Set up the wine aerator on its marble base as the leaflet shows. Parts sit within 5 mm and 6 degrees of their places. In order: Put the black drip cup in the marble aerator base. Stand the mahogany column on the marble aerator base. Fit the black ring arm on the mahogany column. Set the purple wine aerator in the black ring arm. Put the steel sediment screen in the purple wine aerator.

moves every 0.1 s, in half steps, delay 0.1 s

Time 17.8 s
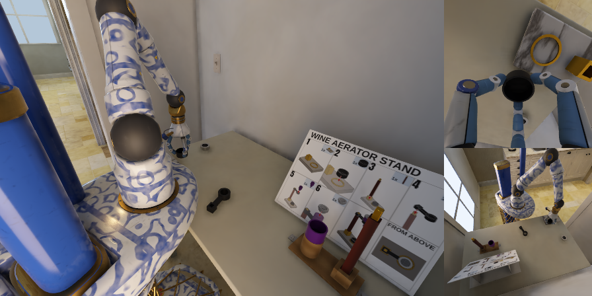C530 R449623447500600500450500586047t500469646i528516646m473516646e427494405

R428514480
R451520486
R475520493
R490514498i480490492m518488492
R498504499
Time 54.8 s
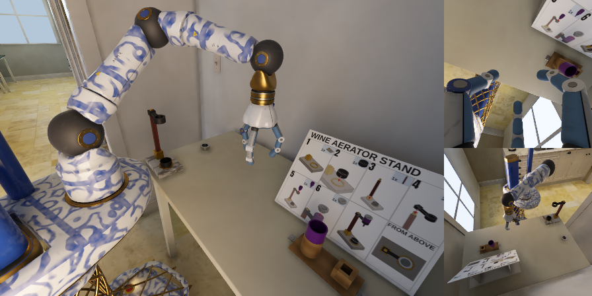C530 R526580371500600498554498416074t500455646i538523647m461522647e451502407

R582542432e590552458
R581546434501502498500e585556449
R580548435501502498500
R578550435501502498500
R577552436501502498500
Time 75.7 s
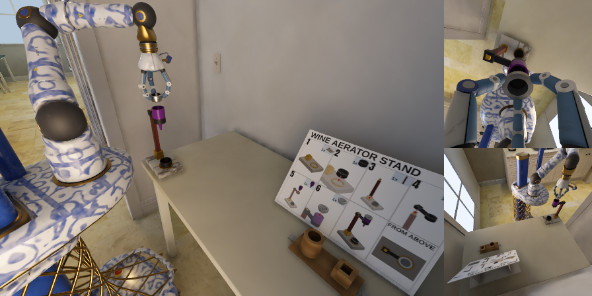C530 R434555442498600505551505414046t500468646i527515645m473516646e355500430

hold
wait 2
R502510501
R501520503
R501526503497500501500
R501528503
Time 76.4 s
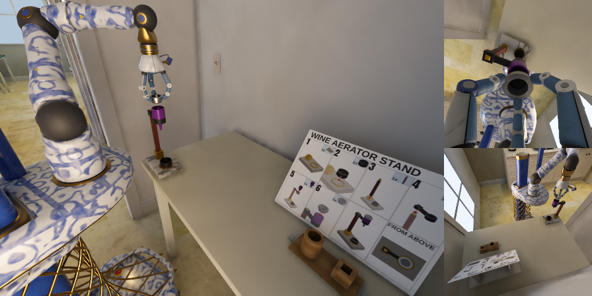C530 R434557442497600505551506414046t500468646i527515645m473516646e355500430

R502530501
R500528500
R498524499
R497518501
R500510500
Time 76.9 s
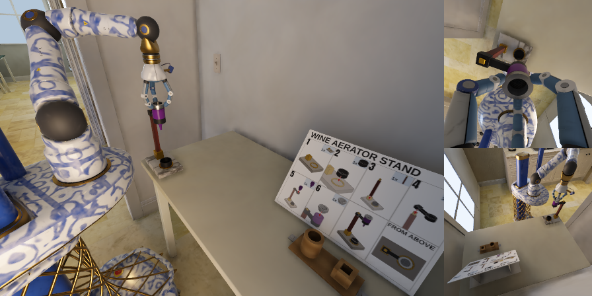C530 R434565443497600504551505414046t500468646i527515645m473516646e356501432

hold
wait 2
R500498500t500508498i490495497m510495497
Rt500499500i499500500m501500500
R500498500i501500500m499500500
Rt500499500i501501500m499500500
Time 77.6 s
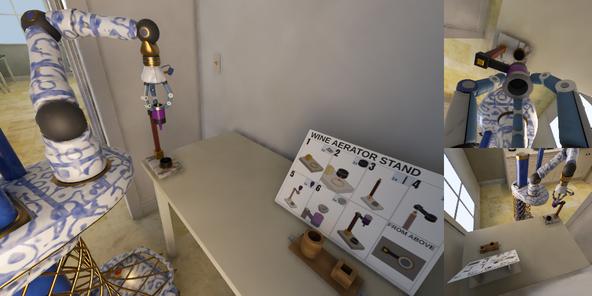C530 R434566443497600504551505414048t500467646i528516646m473516646e355502432

Rt500498500i501501500m499501500
Rt500497500i502501500m498501500
Rt500491500i507504500m491505500
Rt500490500i510506500m490506500
Rt500492500
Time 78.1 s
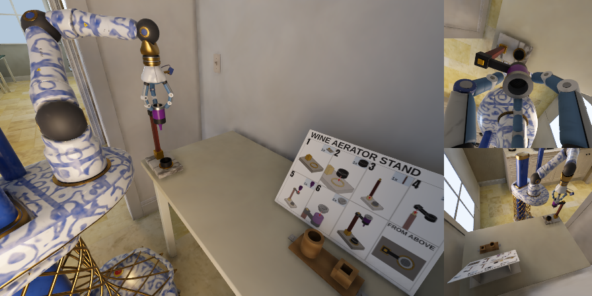C530 R434566443497600504551505414057t500462646i531518646m469518646e355502432

hold
Rm498501500
R500492500t500496500i504502500m496502500
R500478500t500490500i508505500m491505500
R502466496500502500500t500486500i512507500m487507500
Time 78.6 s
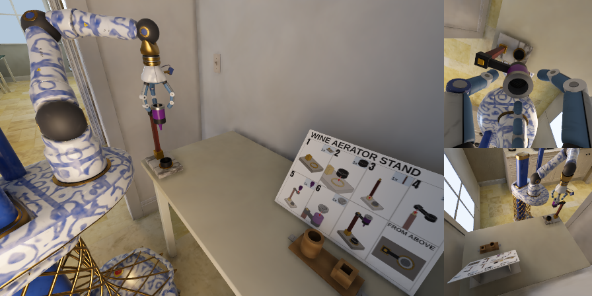C530 R434565443497600504551505414076t500454646i540523646m460523646e355502432

R506462487500508500500t500483500i515509500m485509500
R513460471500516500500t500483500i516509500m484509500
R524462447500524500500t500484500i516509500m484509500
R533468427502530501500t500484500i515509500m485508500
R540474413500534500500t500490500
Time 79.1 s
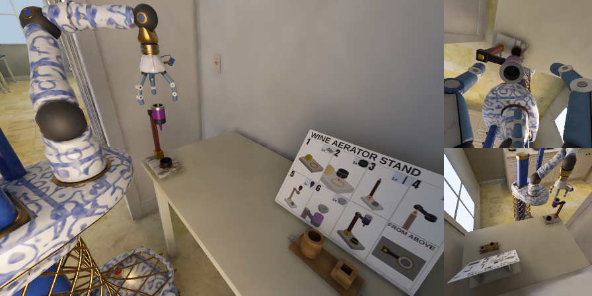C530 R437555437498600504541505409126t500429647i561535647m439536647e357499431

R541478406499536502500t500495500
R541484405497536501500t500498500
R541492411498534499500t500499500
R535500424498530499500
R525508441498524499500
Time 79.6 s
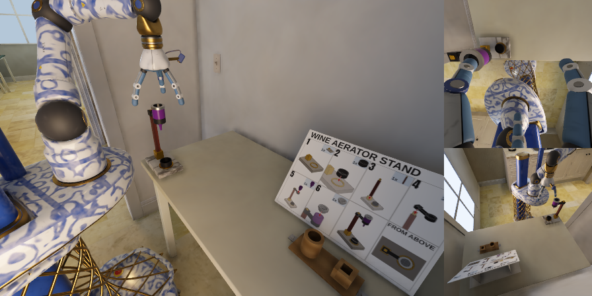C530 R448550413499600506511506401142t500418647i571541646m429541647e370494430

R515516463498516499500
R508516482498510499500
hold
hold
hold
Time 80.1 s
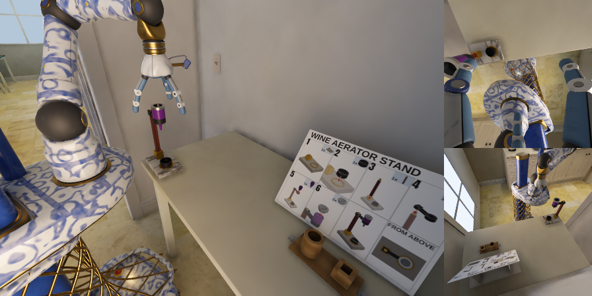C530 R452553404500600505497505400142t500418647i571541646m429541647e376492430

hold
hold
hold
hold
hold
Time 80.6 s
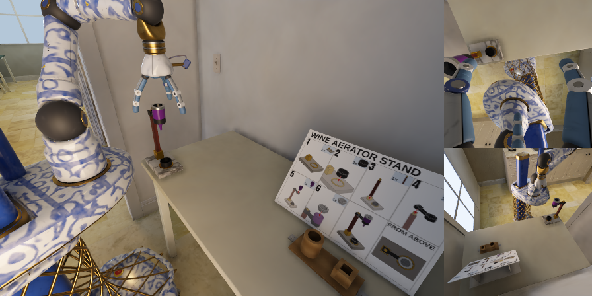C530 R452553404500600505497505400142t500418647i571541646m429541647e376493430

hold
hold
hold
hold
hold
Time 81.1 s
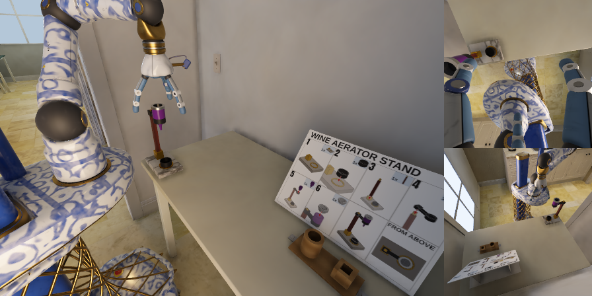C530 R452553404500600505497505400142t500418647i571541646m429541647e376493430

done
